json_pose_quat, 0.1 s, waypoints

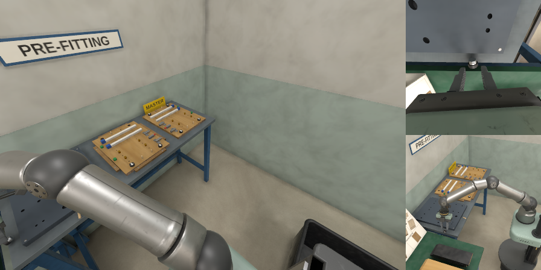R 620 367 30, -3 26 -97, -99 -12 0, 33. Base. Camera -14 84 609, 49 -60 -63, -78 -63 0
{"arm": {"position": [0.620, 0.367, 0.030], "rotation": [0.087, -0.743, 0.656, 0.098], "gripper": 0.033}, "base": [0.000, 0.000, 0.000]}

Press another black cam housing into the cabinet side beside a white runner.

{"arm": {"position": [0.620, 0.367, 0.029], "rotation": [0.085, -0.742, 0.658, 0.096]}}
